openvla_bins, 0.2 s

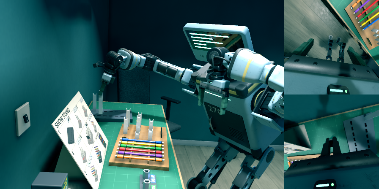R -233 -10 1440, -40 89 23, -3 -27 96, 9. L 281 52 1045, -7 96 27, -52 -26 81, 110. Base. Camera 601, 6 -96 -27

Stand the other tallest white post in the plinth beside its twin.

106 123 160 128 123 127 1 128 128 128 128 128 128 255 128 128 128
